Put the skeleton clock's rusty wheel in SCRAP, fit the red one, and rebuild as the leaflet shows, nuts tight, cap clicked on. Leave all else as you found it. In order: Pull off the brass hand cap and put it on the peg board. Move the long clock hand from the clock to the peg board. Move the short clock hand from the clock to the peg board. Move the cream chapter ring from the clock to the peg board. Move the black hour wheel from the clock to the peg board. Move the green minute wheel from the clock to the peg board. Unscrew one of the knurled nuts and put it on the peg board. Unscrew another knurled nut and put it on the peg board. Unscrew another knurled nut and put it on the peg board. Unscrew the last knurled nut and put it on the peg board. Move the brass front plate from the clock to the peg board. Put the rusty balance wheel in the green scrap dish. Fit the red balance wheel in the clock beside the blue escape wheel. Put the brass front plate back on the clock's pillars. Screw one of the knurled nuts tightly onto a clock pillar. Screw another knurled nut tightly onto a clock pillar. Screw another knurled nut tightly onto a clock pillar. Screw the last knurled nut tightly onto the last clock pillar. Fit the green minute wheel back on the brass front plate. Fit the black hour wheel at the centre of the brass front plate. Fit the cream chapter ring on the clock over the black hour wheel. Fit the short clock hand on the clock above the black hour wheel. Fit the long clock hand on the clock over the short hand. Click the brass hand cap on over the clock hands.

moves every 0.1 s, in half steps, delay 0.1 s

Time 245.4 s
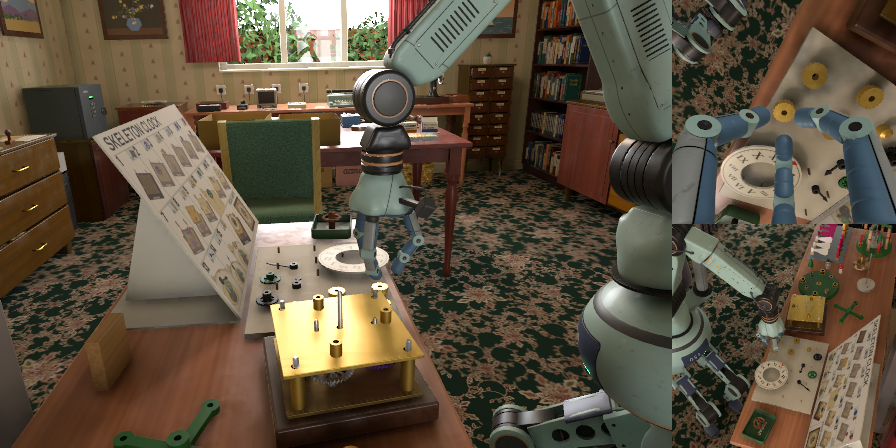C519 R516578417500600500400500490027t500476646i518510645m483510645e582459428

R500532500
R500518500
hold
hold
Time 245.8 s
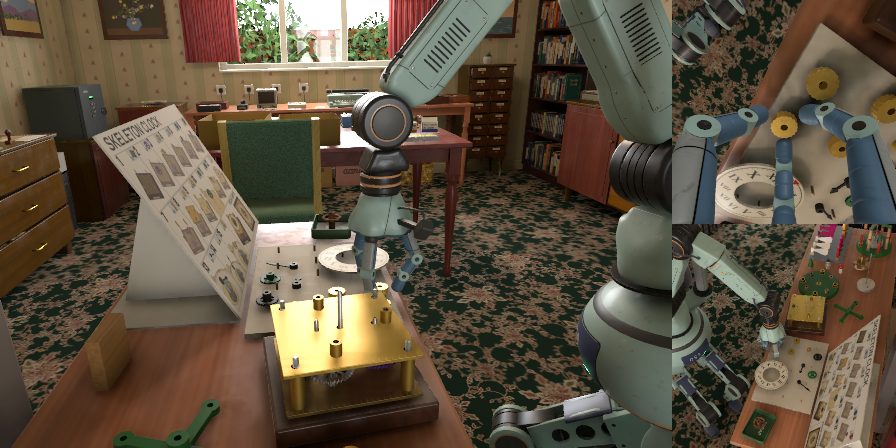C519 R516585417500600500400500490034t500475646i522512647m478513646e578461428

Rt500501500i498499500m501500500
Rt500505500i495497500m504498500
hold
Rt500505500i495497500m504497500
Rt500505500i495497500m504497500
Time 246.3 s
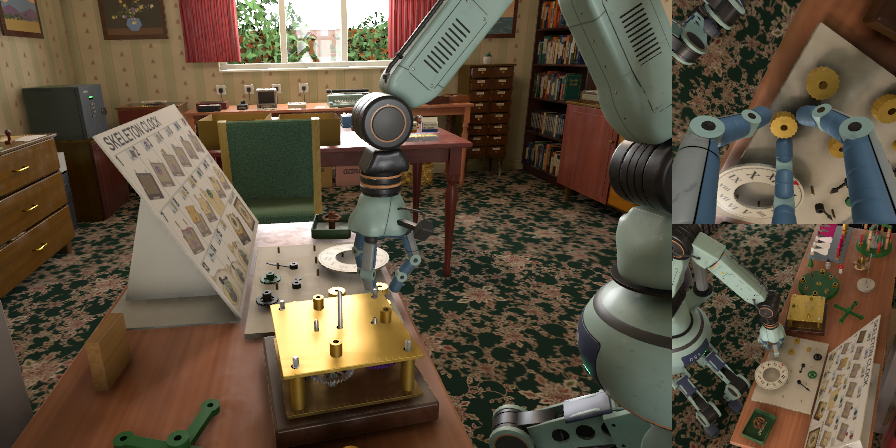C519 R516585417500600500400500490028t500478647i518511647m481512647e578461428

Rt500505500i495497500m504497500
Rt500500499i499499499m504498500
Rt500504498i494496497m505497498
Rt500509496i488493493m511494494
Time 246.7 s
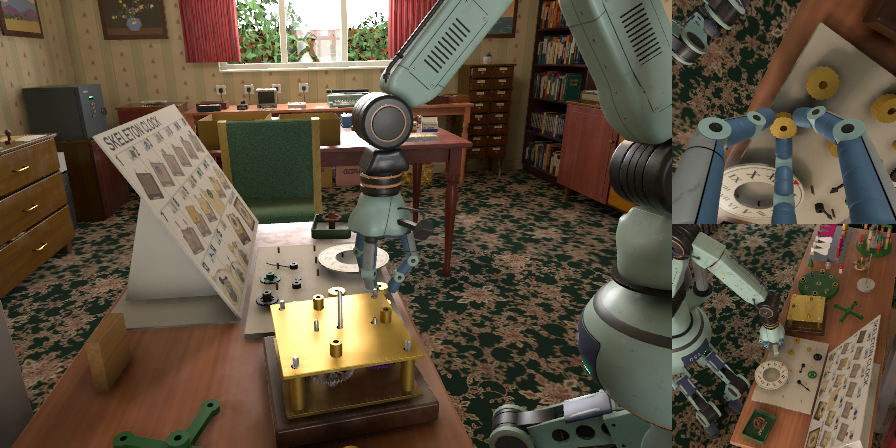C519 R516584417500600500400500490021t500481647i516509648m483510647e578461428

Rt500514494i482490490m516491490
hold
Rt500510495i486493492m513493492
Rt500508496i489494494m511494494
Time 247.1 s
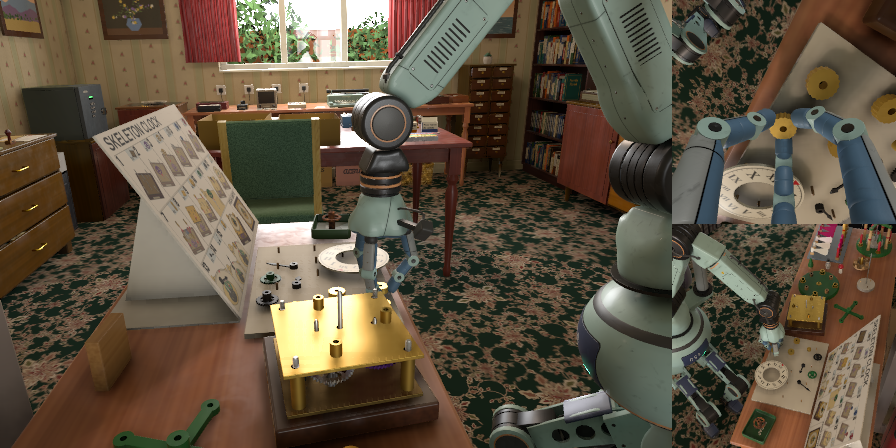C519 R516585417500600500400500490018t500483646i514508646m484509646e578461428

hold
hold
R500482500
R500464500500496500500
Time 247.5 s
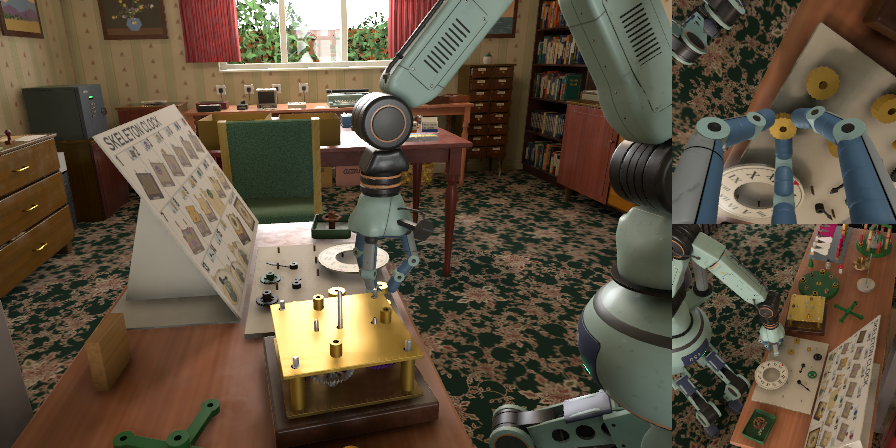C519 R516584417500600500400500490019t500482646i515508646m484509646e578461428

R500450500500480500500
R500440500500458500500
R499426498500432500500
R498416492500410500500t500509496i488494494m512493494
